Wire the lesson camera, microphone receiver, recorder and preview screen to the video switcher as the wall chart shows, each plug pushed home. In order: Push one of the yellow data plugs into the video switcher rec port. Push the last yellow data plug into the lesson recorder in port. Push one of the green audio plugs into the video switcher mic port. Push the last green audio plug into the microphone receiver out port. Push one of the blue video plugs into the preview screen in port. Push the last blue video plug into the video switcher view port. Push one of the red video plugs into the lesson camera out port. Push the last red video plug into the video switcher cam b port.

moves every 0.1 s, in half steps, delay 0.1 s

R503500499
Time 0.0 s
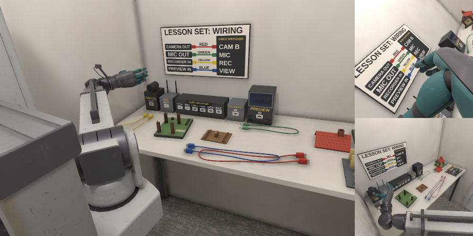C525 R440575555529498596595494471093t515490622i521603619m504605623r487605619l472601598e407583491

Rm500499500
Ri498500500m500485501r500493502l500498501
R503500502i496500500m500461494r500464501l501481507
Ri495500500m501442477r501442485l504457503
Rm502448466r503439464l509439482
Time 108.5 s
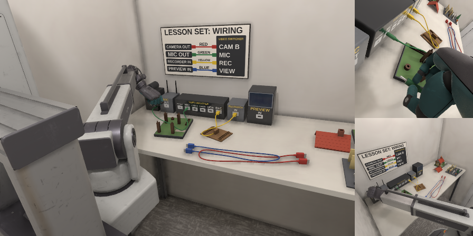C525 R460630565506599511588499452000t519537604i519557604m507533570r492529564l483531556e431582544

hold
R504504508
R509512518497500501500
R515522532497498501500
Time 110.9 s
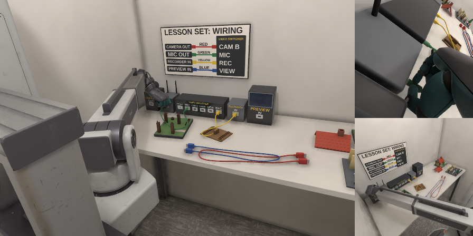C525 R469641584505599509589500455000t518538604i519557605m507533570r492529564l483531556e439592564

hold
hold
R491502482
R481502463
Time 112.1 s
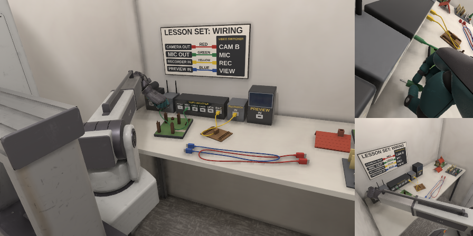C525 R467641581512597521588500453000t518538603i519558605m507533570r492529564l483531556e435592556

R508500513519504489500
R508498513t502511492i502489493
R508500513
R508500513
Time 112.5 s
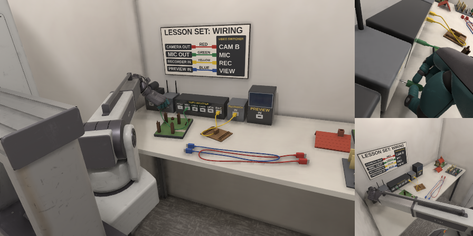C525 R468641585518593532587500450000t518538603i519558605m507533570r492529564l483531556e433595554

R504500508
hold
hold
hold
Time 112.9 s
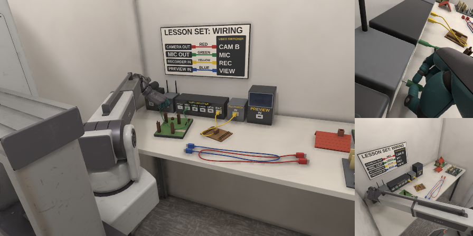C525 R469641586518593532587500450000t518538603i519558605m507533570r492529564l483531556e434595555

hold
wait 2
Rt502512491i503486491m500500501
R502500504t503518486i504481485
R504500505t503519485i505480484
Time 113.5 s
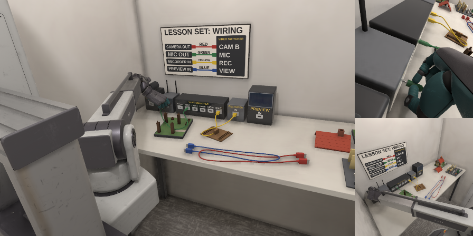C525 R469641586518593532587500450000t518538603i519558605m507533570r492529564l483531556e434595555

R504500508t503520485
R505500511m500500499
R505500511
R507500512
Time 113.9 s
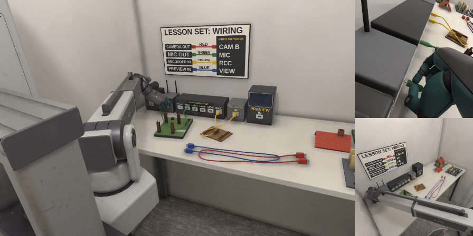C525 R469641587518593532587500450000t517538603i519558605m507533570r492529564l483531556e434595556

R507502514499502502500
R506502516
R506502516
R506502516
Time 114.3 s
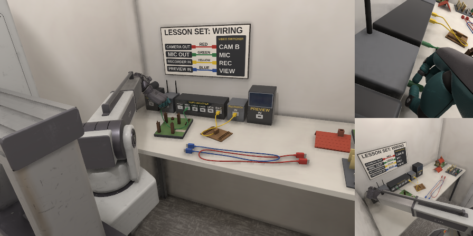C525 R470641588519593531586500449000t516538603i519558605m507533570r492529564l483531556e435594558

R504502515
hold
R504502512t506519486i506478482
Rt505519487i506478481
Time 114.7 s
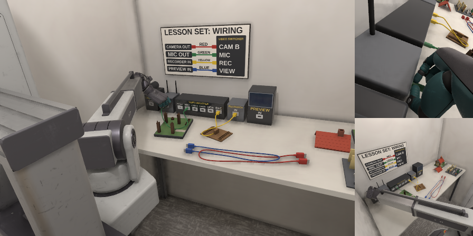C525 R470640589519593531586500449000t515539603i519558605m507533570r492529564l483531556e435595560

hold
R503502509
R502502504500498500500
R501500496501496498500
R499500494
R499500494
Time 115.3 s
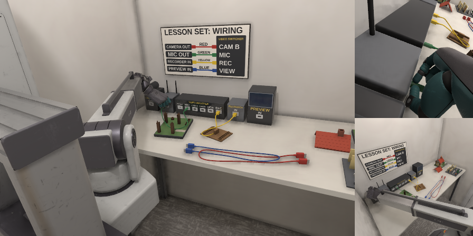C525 R470640588519593532587500450000t516538603i519558605m507533570r492529564l483531556e435594558

hold
Rt504520485i505479483
hold
hold
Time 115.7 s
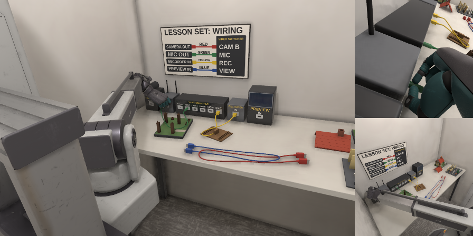C525 R470640588519593532587500450000t517537604i519556604m507533570r492529564l483531556e435594557

Rt503521483i504481484
R501500498t501512493i502489493
R503500502t499500500i499500500r499500500
Rt500499500i500501500r500501500
Ri500501500r500500499
